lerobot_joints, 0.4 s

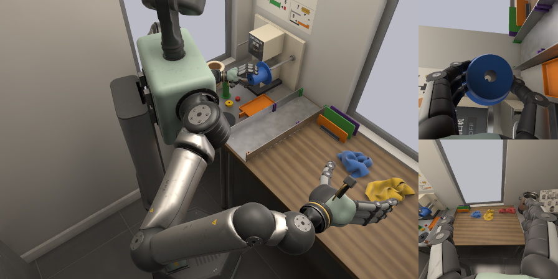R joints 110 136 -67 118 -58 41 171, 321 -552 673, 90 32 -29, 33 -94 -3, 126, tips 0 -75 145, 23 74 147, 0 74 147, -23 74 147. L joints -17 49 -16 80 14 38 48, 534 422 215, 92 -39 1, 1 -1 -100, 65, tips 0 43 145, 23 -35 146, 0 -40 147, -23 -36 147. Torso joints 941. Base. Camera -100 -846 1317, 18 64 -75, 95 -32 -4
{"right_j1.pos": 109.7, "right_j2.pos": 136.4, "right_j3.pos": -67.0, "right_j4.pos": 118.5, "right_j5.pos": -58.4, "right_j6.pos": 40.9, "right_j7.pos": 171.4, "right_grip.pos": 100, "right_thumb_x.pos": 0.0, "right_thumb_y.pos": -75.3, "right_thumb_z.pos": 145.1, "right_index_x.pos": 23.0, "right_index_y.pos": 73.6, "right_index_z.pos": 146.7, "right_middle_x.pos": 0.0, "right_middle_y.pos": 73.6, "right_middle_z.pos": 146.7, "right_ring_x.pos": -23.0, "right_ring_y.pos": 73.6, "right_ring_z.pos": 146.7, "left_j1.pos": -17.0, "left_j2.pos": 48.9, "left_j3.pos": -15.7, "left_j4.pos": 80.0, "left_j5.pos": 14.4, "left_j6.pos": 38.2, "left_j7.pos": 48.3, "left_grip.pos": 52, "left_thumb_x.pos": 0.0, "left_thumb_y.pos": 43.3, "left_thumb_z.pos": 144.7, "left_index_x.pos": 23.0, "left_index_y.pos": -35.4, "left_index_z.pos": 146.3, "left_middle_x.pos": 0.0, "left_middle_y.pos": -39.7, "left_middle_z.pos": 146.6, "left_ring_x.pos": -23.0, "left_ring_y.pos": -36.2, "left_ring_z.pos": 146.6, "t1.pos": 940.5, "forward.pos": 0.0, "left.pos": 0.0, "turn_left.pos": 0.0}

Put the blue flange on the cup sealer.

{"right_j1.pos": 109.7, "right_j2.pos": 136.4, "right_j3.pos": -67.0, "right_j4.pos": 118.5, "right_j5.pos": -58.4, "right_j6.pos": 40.9, "right_j7.pos": 171.4, "right_grip.pos": 100, "right_thumb_x.pos": 0.0, "right_thumb_y.pos": -75.3, "right_thumb_z.pos": 145.1, "right_index_x.pos": 23.0, "right_index_y.pos": 73.6, "right_index_z.pos": 146.7, "right_middle_x.pos": 0.0, "right_middle_y.pos": 73.6, "right_middle_z.pos": 146.8, "right_ring_x.pos": -23.0, "right_ring_y.pos": 73.6, "right_ring_z.pos": 146.8, "left_j1.pos": -12.2, "left_j2.pos": 48.0, "left_j3.pos": -16.5, "left_j4.pos": 77.5, "left_j5.pos": 12.3, "left_j6.pos": 35.6, "left_j7.pos": 48.2, "left_grip.pos": 40, "left_thumb_x.pos": 0.0, "left_thumb_y.pos": 13.5, "left_thumb_z.pos": 137.9, "left_index_x.pos": 23.0, "left_index_y.pos": -21.1, "left_index_z.pos": 143.5, "left_middle_x.pos": 0.0, "left_middle_y.pos": -19.0, "left_middle_z.pos": 143.1, "left_ring_x.pos": -23.0, "left_ring_y.pos": -20.5, "left_ring_z.pos": 143.7, "t1.pos": 940.6, "forward.pos": 0.0, "left.pos": 0.0, "turn_left.pos": 0.0}
